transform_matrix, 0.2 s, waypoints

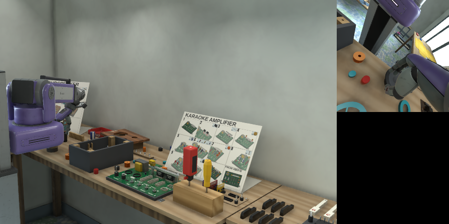R 350 271 104, 1 0 -100, -100 -1 -1, 36, tips 15 22 122, 24 73 123, 6 73 123, -9 31 78, -18 32 70. Base. Camera -685 -1486 646, 71 67 -21, 69 -72 3
matrix: 0.009 -1.000 0.009 0.350 -1.000 -0.009 0.003 0.271 -0.003 -0.009 -1.000 0.104; gripper: 0.036; thumb: 0.015 0.022 0.122; index: 0.024 0.073 0.123; middle: 0.006 0.073 0.123; ring: -0.009 0.031 0.078; little: -0.018 0.032 0.070
base: 0.000 0.000 0.000

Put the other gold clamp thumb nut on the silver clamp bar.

matrix: 0.009 -1.000 0.004 0.393 -1.000 -0.009 -0.001 0.185 0.001 -0.004 -1.000 0.102; index: 0.025 0.074 0.123; middle: 0.006 0.074 0.123; ring: -0.008 0.031 0.077; little: -0.018 0.032 0.071
